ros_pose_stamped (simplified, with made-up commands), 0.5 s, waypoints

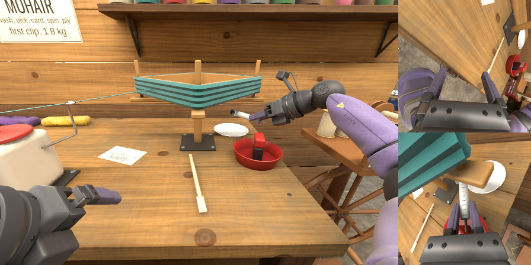R 345 -527 108, 86 1 -51, -16 -94 -29, 18. L 353 -72 74, 38 -56 -74, -15 -82 54, 68. Head -46 24. Camera 144 -69 271, 63 -65 -41, -72 -70 0
right_pose: {position: {x: 0.3454, y: -0.5275, z: 0.1083}, orientation: {x: -0.857, y: 0.146, z: -0.485, w: 0.089}}
right_gripper: {position: 0.0184}
left_pose: {position: {x: 0.3531, y: -0.0719, z: 0.0736}, orientation: {x: 0.932, y: -0.015, z: 0.209, w: 0.296}}
left_gripper: {position: 0.0680}
head: {pan: -0.799, tilt: 0.421}

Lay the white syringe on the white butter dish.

right_pose: {position: {x: 0.4054, y: -0.5823, z: 0.0544}, orientation: {x: -0.840, y: 0.212, z: -0.492, w: 0.078}}
right_gripper: {position: 0.0143}
left_pose: {position: {x: 0.3535, y: -0.0720, z: 0.0733}, orientation: {x: 0.932, y: -0.015, z: 0.209, w: 0.295}}
